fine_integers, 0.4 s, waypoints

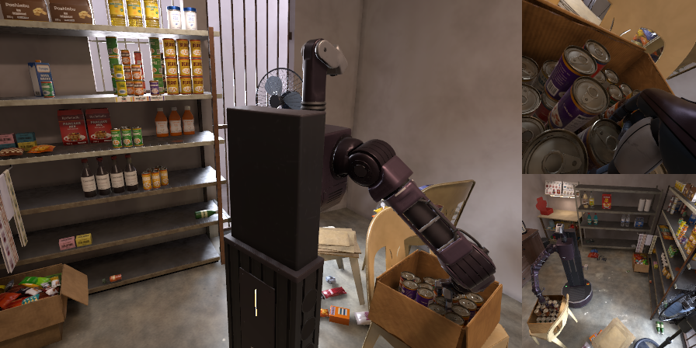R 423 -306 613, 0 0 -100, 83 56 0, 39, tips 13 4 104, 13 74 105, 5 37 63, -8 34 55, -18 33 50. Base. Camera -618 -487 1348, 67 68 -30, 71 -70 -1
42332,-30565,61269,14679,27758,48,3931,1270,359,10427,1261,7436,10512,473,3664,6255,-817,3402,5526,-1774,3305,4989,0,0,0

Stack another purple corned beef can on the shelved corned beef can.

42355,-30619,61103,14702,27785,45,3114,1270,959,10427,1261,6836,10512,457,3671,6213,-828,3375,5430,-1719,3305,4997,-4,-26,-5
